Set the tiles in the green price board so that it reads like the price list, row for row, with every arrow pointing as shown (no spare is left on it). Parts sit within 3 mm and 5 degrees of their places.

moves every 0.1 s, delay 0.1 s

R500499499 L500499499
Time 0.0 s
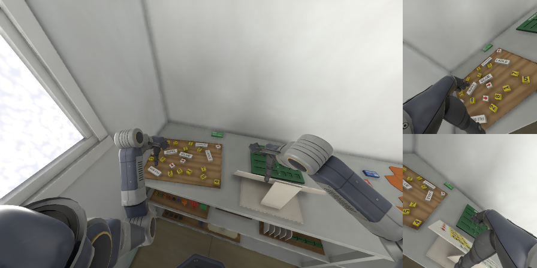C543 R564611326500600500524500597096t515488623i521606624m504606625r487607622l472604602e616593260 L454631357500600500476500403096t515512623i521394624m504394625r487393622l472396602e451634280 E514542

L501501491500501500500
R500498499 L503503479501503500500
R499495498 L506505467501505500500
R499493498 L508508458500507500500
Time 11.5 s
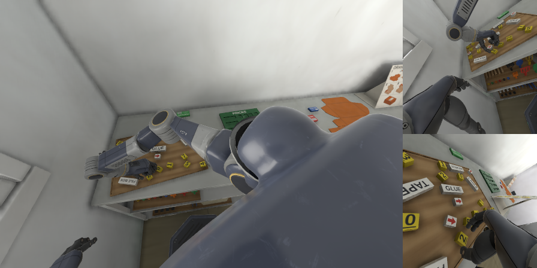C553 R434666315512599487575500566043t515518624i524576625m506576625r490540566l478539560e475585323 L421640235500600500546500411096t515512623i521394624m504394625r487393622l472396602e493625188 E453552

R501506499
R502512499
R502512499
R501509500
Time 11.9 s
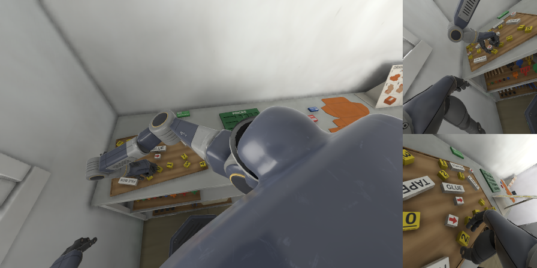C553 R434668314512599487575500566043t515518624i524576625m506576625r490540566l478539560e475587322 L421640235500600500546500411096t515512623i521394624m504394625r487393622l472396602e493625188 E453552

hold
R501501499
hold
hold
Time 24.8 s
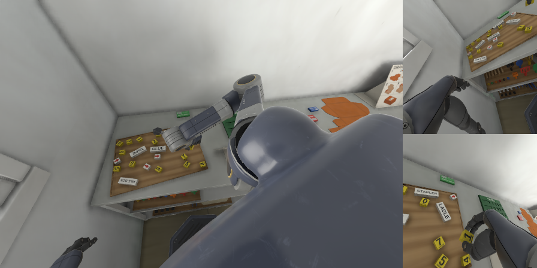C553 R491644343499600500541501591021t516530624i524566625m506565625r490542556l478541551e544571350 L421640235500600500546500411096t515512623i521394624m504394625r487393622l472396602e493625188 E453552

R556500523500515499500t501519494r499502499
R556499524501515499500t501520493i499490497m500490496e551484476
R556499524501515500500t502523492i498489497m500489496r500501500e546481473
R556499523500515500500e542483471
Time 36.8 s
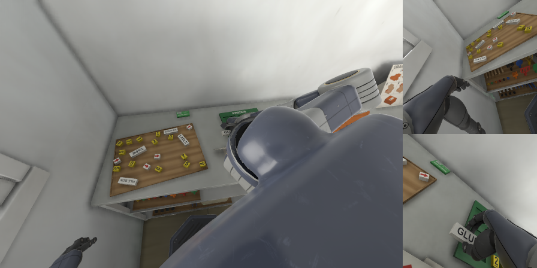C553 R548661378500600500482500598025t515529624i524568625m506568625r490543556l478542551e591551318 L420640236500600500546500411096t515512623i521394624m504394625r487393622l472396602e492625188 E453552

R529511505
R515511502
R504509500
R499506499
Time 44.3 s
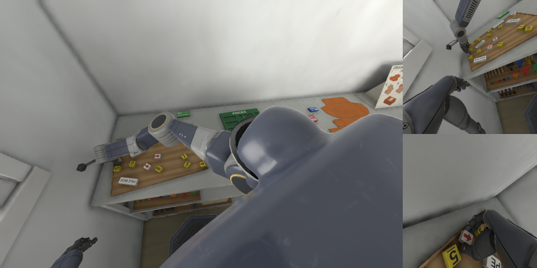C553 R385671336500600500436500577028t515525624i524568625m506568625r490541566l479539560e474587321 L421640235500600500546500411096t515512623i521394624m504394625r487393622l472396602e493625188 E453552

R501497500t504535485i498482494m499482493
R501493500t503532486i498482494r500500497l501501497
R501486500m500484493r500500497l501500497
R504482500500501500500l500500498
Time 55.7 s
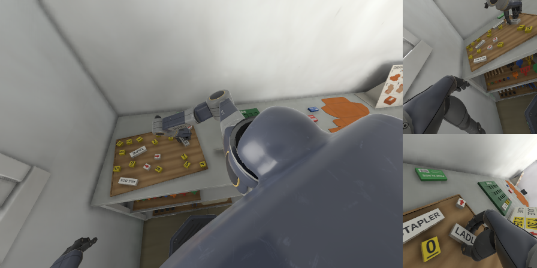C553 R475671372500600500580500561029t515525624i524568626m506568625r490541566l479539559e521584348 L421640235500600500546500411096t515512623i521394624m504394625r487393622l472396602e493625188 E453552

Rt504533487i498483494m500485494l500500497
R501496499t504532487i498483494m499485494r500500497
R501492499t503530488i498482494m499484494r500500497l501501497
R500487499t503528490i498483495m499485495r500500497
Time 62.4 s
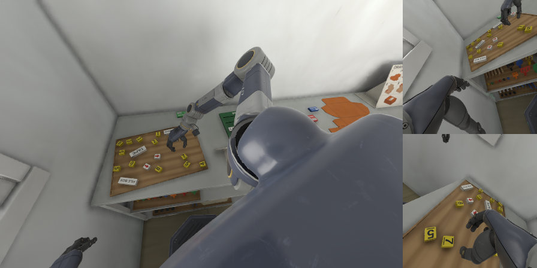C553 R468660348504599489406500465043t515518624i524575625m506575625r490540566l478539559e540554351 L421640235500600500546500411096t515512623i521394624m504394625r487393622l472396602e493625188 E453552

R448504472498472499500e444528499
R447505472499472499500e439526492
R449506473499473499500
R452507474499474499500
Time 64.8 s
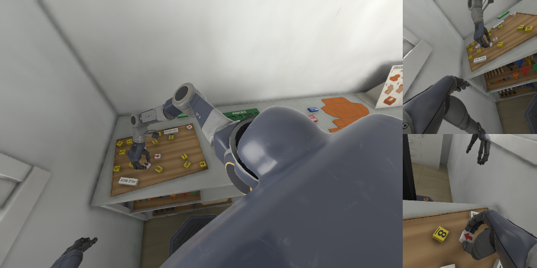C553 R431665329515599492450501413020t515530624i524565625m507565625r490540560l479540554e496573343 L421640235500600500546500411096t515512623i521394624m504394625r487393622l472396602e494625188 E453552

R547491523500529501500t502521493i499489497m500489496l500501498
R549494523499531501500t502519494i498490497m499490496
R549495522499531500500t501517494i499491497r500501499l500501498
R548496523500531499500t501516495m499491497
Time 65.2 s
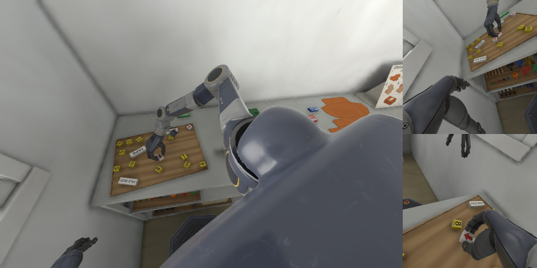C553 R449661338510599487419500441021t515530624i524565625m506565625r490541557l479541552e523564352 L421640235500600500546500411096t515512623i521394624m504394625r487393622l472396602e493625188 E453552

R548496523500531499500r499501499
R548497523500530500500t502519494m500490496r499501499
R548498523500530500500t502521493i498490497
R549498523500530500500r500501499
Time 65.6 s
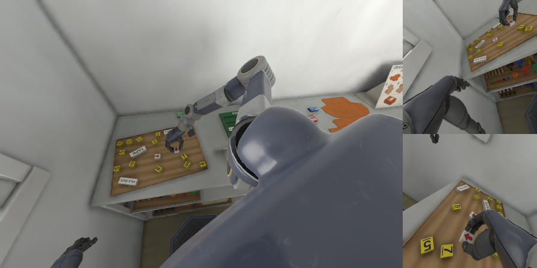C553 R470659349503599483401500484021t515529624i524565625m506565625r490542556l478542551e549557350 L421640235500600500546500411096t515512623i521394624m504394625r487393622l472396602e493625188 E453552

R548498523500531500500
R548498523500531499500m500490496
R548499522500530499500t502522493
R548499522501530500500
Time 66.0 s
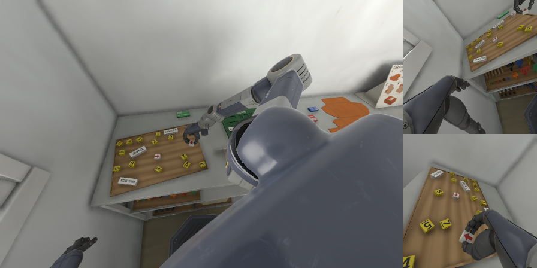C553 R491659359495598483405500531021t515529624i523565625m506565625r490543556l478542550e567553341 L420640235500600500546500411096t515512623i521394624m504394625r487393622l472396602e493625188 E453552

R547499523501531500500
R548499523500531499500
R547499522500530499500
R547499522500530500500t502520493
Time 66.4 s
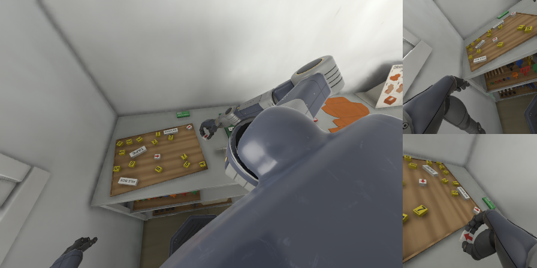C553 R512659370488599488429500571021t515529624i523565625m506565625r490543556l478542550e579550332 L420640236500600500546500411096t515512623i521394624m504394625r487393622l472396602e492625188 E453552

R547499522500531500500
R548500522500531499500
R547500522501530499500
R547500523501531499500
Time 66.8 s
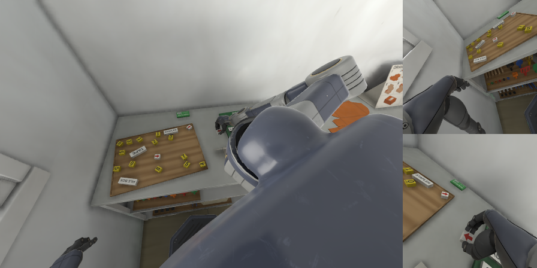C553 R532659380484599494469501595021t516529624i523565625m506565625r490543556l478542550e585548326 L420640235500600500546500411096t515512623i521394624m504394625r487393622l472396602e492625188 E453552

R547500522500531500500
R546500522500530500500e497499503
R546500522500530499500e498503503
R546501522500531499500e497506505
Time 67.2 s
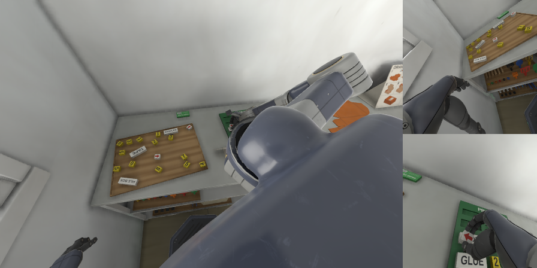C553 R553659391483598502515501599021t516529624i523565625m506565625r490543556l478542550e585546326 L420640235500600500546500411096t515512623i521394624m504394625r487393622l472396602e492625188 E453552

R546501522500531500500e495507507
R547502522500531500500e495509507
R546501523501531499500e497518507
R546501524501531499500e502528502
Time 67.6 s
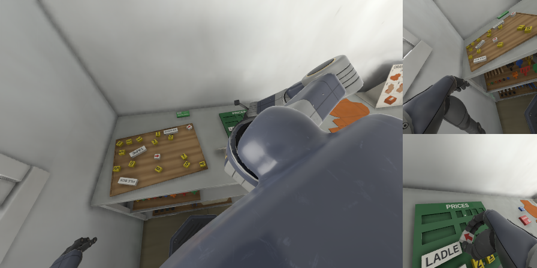C553 R574660401486599509558501582021t516529624i523565625m506565625r490543556l478542550e583549328 L420640235500600500546500411096t515512623i521394624m504394625r487393622l472396602e492625188 E453552

R546503523500531500500e503538500 Le501499500
R546504522500531500500e498545502
R544505521500530499500e487545508
R536508517500525499500e478540513
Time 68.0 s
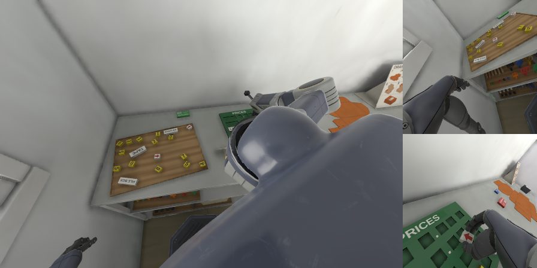C553 R594661412492599515588501547021t516529624i523565625m506565625r490543556l478542550e583564329 L420640235500600500546500411096t515512623i521394624m504394625r487393622l472396602e492625188 E453552

R526509512500518499500e473530516
R514509506501510499500
R505507502
R501505499
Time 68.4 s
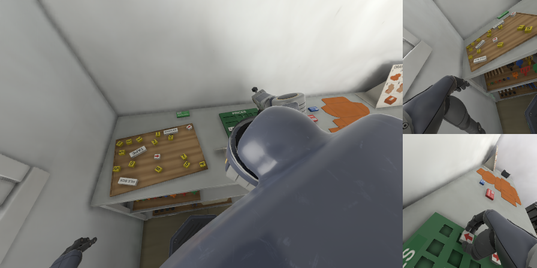C553 R607666417496599516598501520021t516529624i523565625m506565625r490543556l478542550e574578334 L420640235500600500546500411096t515512623i521394624m504394625r487393622l472396602e492625188 E453552

R500503499
hold
hold
hold
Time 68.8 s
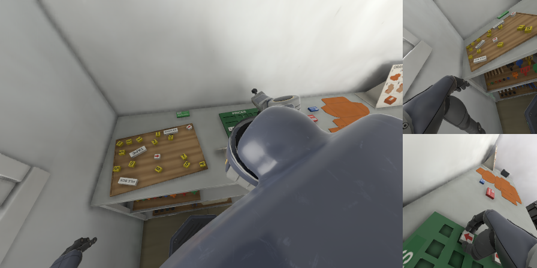C553 R607668418497599516598500520021t516529624i523565625m506565625r490543556l478542550e572580335 L420640235500600500546500411096t515512623i521394624m504394625r487393622l472396602e492625188 E453552

hold
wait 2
R499501499500498500500
R498503500500497500500
R499504499500498500500
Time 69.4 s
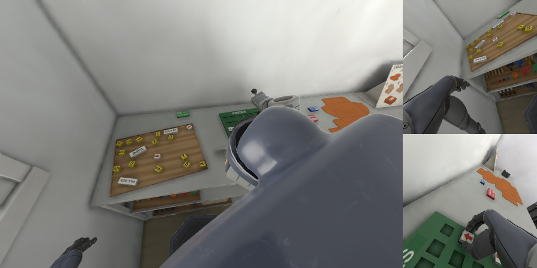C553 R607668418497599516598500522021t516529624i523565625m506565625r490543556l478542550e573580335 L420640235500600500546500411096t515512623i521394624m504394625r487393622l472396602e492625188 E453552

R499504499
R500504498
R499504498
hold
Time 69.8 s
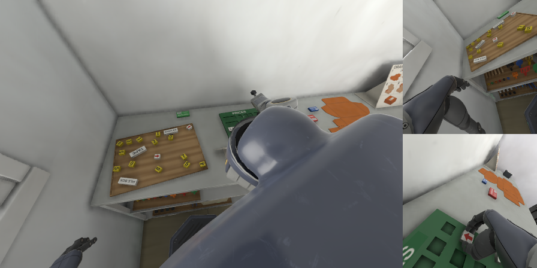C553 R607671418496599516597500523021t516529624i523565625m506565625r490543556l478542550e572582335 L420640235500600500546500411096t515512623i521394624m504394625r487393622l472396602e492625188 E453552

hold
R500500499t500516495i500493498m499492497
R500499499t500505499i500498500m500497499
Rt500499500i500501500m500501500
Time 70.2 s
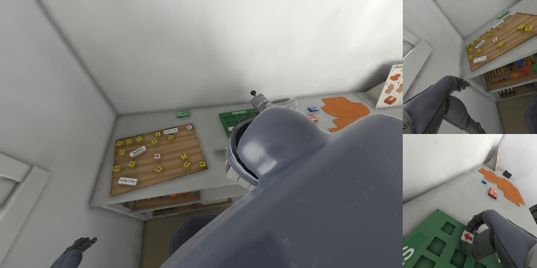C553 R607671418497599516597500523021t516529624i524565625m506564624r490543556l478542550e571582335 L420640235500600500546500411096t515512623i521394624m504394625r487393622l472396602e492625188 E453552

Rt500498500i499502500m500502500
R500497499t500497500i500504500m500504500
R499494499t500497500i500504500m500505500
R495484498500499501500t500492500i500508500m500509500r500499504l500499504
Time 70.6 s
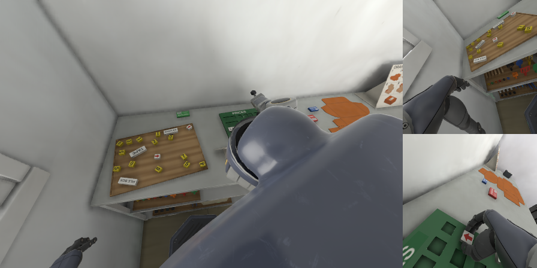C553 R606670418496599516597500523027t515526624i523568625m506568624r490543556l478542550e571582335 L420640235500600500546500411096t515512623i521394624m504394625r487393622l472396602e492625188 E453552

R487476495i500506500m500507501r500499503l500499503
R470478489500497500500r500498507l501498506
R452484484500495500500r500499504l500499502e516480492
R443489482500495500500i500501500l500500502e510483493
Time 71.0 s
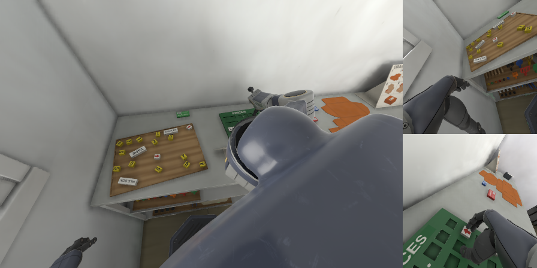C553 R597663415496599516597500526042t515519624i523575625m506575625r490541561l478540555e578573333 L420640235500600500546500411096t515512623i521394624m504394625r487393622l472396602e492625188 E453552

R440492482501495500500r500500502l500500502e503486499
R440495482500495500500r500500502e497489504
R440496482500495501500r500500502e492494509
R440497482500494501500r500500502l500500502e490496509
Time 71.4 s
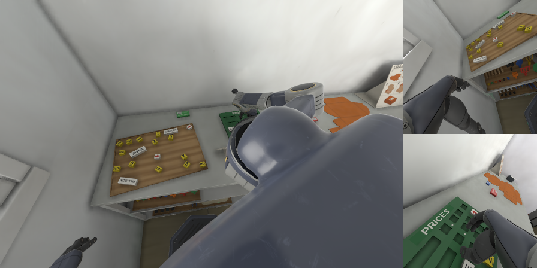C553 R571659408495599516594500533042t515518624i523576625m506575625r490541564l478540558e580567332 L420640235500600500546500411096t515512623i521394624m504394625r487393622l472396602e492625188 E453552

R440498482500494500500e486500512
R440499482499495500500l501500501e481501515 Le500499499
R440499482499495501500e478503516
R440498483500495501500e477504515
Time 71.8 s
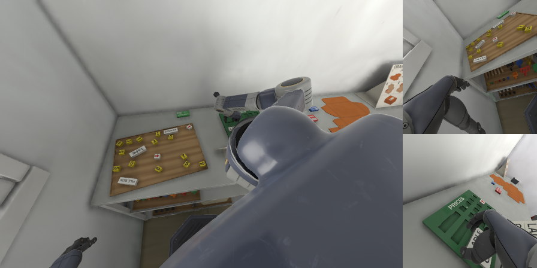C553 R545659400493599515591500541043t515518624i523576625m506575625r490541566l478540559e574566337 L420640235500600500546500411096t515512623i521394624m504394625r487393622l472396602e492626188 E453552

R441500482500494500500e471507517
R441500481500494500500l500499501e469507516
R441500481500495500500e466509515
R441500482500495500500e462511514
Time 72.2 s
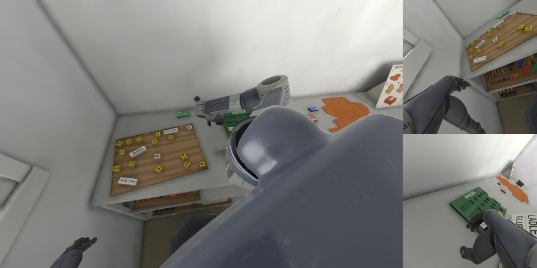C553 R519659393492599515588500548043t515518624i523576625m506575625r490541566l479539560e562569344 L420640235500600500546500411096t515512623i521394624m504394625r487393622l472396602e492625188 E453552

R441501482500495501500e460511512
R441501482500495501500e457509510
R441502482500494500500e453508508
R441502482500494500500
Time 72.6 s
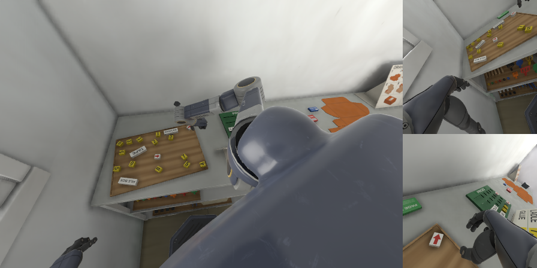C553 R493660386490599514584500555043t515518624i523576625m506575625r490541566l479539560e544573350 L421640235500600500546500411096t515512623i521394624m504394625r487393622l472396602e493625188 E453552

R441502482500495500500
R441502482500495501500e450510497
R441503482500495501500e448508493
R441504482500495500500e448509488
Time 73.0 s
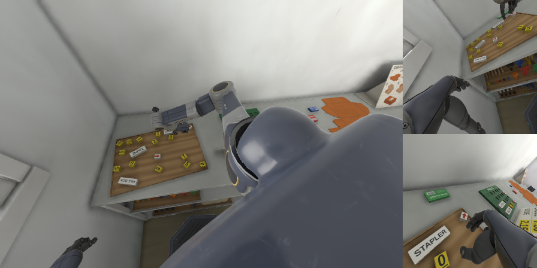C553 R467661378489599513579500561043t515518624i523576625m506575625r490541566l479539560e523577350 L421640235500600500546500411096t515512623i521394624m504394625r487393622l472396602e493625188 E453552

R442504482500494500500e447509484
R443505482501494501500e449508480
R446507483501495501500e450509475
R457508486500496501500e460508476
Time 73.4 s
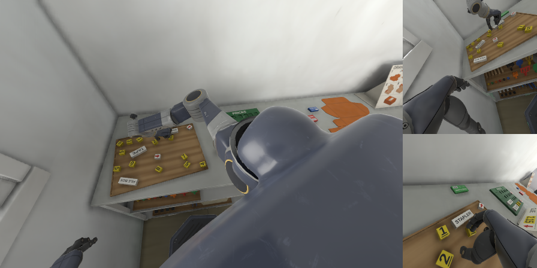C553 R442664371488598513574500567043t515518624i523576625m506575625r490541566l479539560e501581344 L421640235500600500546500411096t515512623i521394624m504394625r487393622l472396602e493625188 E453552

R471509490500497501500
R486507495
R496504499
hold
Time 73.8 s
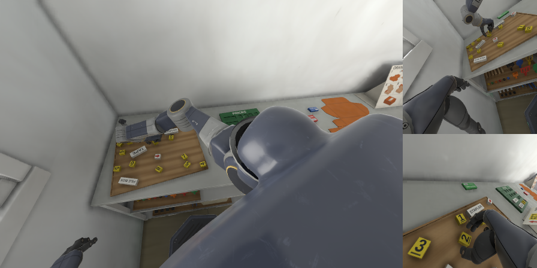C553 R431667368487598512572501570043t515518624i523576625m506575625r490541566l479539560e488584335 L421640235500600500546500411096t515512623i521394624m504394625r487393622l472396602e493625188 E453552

hold
hold
hold
R501505499500500499500t500508500i500492500m500492500
R502511500t500512500i500489500m500488500
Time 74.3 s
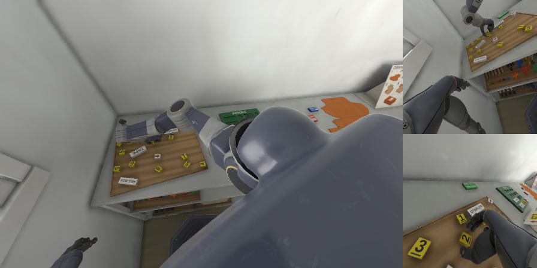C553 R431668368487598512572501570043t515518624i523576625m506575625r490541566l479539560e488585335 L421640235500600500546500411096t515512623i521394624m504394625r487393622l472396602e493625188 E453552

R502509499i500489500
R501503499t500508498i500497499m500496498l500500499
Rt501520494i499492498m499491496r500500497l501500497
Rt503532487i498486495m499485493
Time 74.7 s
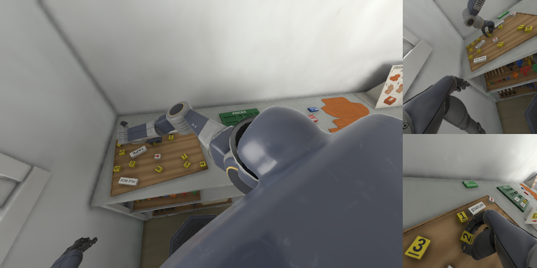C553 R431671368488599512572500570023t515528624i524566625m506566625r490541566l479539560e487587333 L421640235500600500546500411096t515512623i521394624m504394625r487393622l472396602e493625188 E453552

R501497500t504533486i498483494m499483493r500500497l501501497
R501493500t504533486i498482494m500483493r500500497l501500497
R501486500t503531486l501500498
R503482500t503529488i498484495m499484494r500500497l500500498
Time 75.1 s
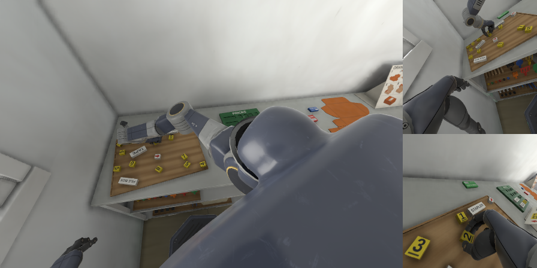C553 R431670368488599512572500570020t516530624i523566625m506565625r490540562l479539556e487586334 L421640235500600500546500411096t515512623i521394624m504394625r487393622l472396602e493625188 E453552

R517481504500502500500t503527490i498486496m499486495r500500497l500500498
R534483509500504500500t502524491i498487496m499487495l500500498e530487523
R549487514500505500500t502521492i499489496m500489495r500501497l500501498e541487526
R557492516500506500500t501518494i499490497m499490496e548490524
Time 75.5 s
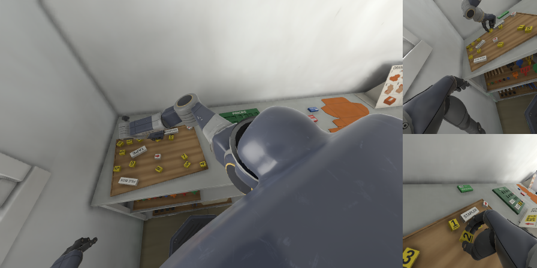C553 R438662370488598513573500568020t516530624i523566625m507565625r490540559l479539553e495581341 L421640235500600500546500411096t515512623i521394624m504394625r487393622l472396602e494625188 E453552

R559494517500506500500t501516495i499491498l500501499e550493519
R559495517500506500500m499491497r499501499l500501499e550494514
R559495517500506499500e549493510
R559497516500506499500m500492497r499501499l500501499e548493506
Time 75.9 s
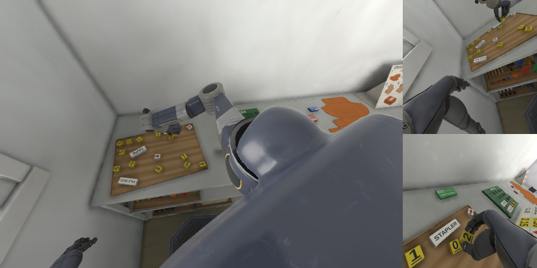C553 R463660377489598514579500561021t515529624i524565625m506565625r490541557l479541552e517578349 L421640235500600500546500411096t515512623i521394624m504394625r487393622l472396602e493625188 E453552

R559498516500507500500r500502499e547493502
R559498517500507500500e545492499
R559498517500506500500e545491496
R558498516500506499500e542493493
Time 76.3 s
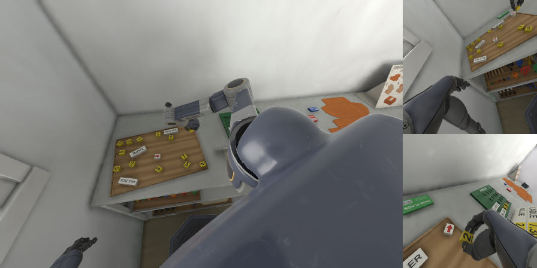C553 R489659385491598515585500553021t515529624i524565625m506565625r490543556l478542551e538574350 L421640235500600500546500411096t515512623i521394624m504394625r487393622l472396602e493625188 E453552

R558498516500506499500e541493490
R558499516500506500500e539494488
R559500516500506500500e536491487
R559500516500506499500e532493486
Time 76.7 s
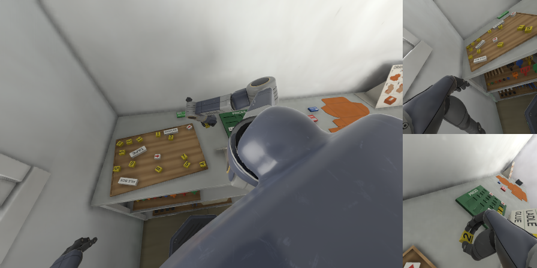C553 R515659393492599515589500545021t515529624i524565625m506565625r490543556l478541551e557571346 L421640235500600500546500411096t515512623i521394624m504394625r487393622l472396602e493625188 E453552

R558500517501507500500e528495486
R558500516501507500500e526496485
R559501516500506500500e523498485
R559501516500506500500e519499487 Le500501500
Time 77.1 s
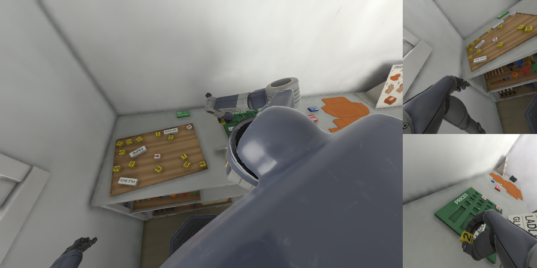C553 R540659400494598516593500536021t515529624i524565625m506565625r490543556l478541551e569568340 L420640235500600500546500411096t515512623i521394624m504394625r487393622l472396602e492625188 E453552

R558502516500506499500e514501490
R558502516501506499500e512504490
R557504516501506500500e509506491
R555506515500506500500e504510494
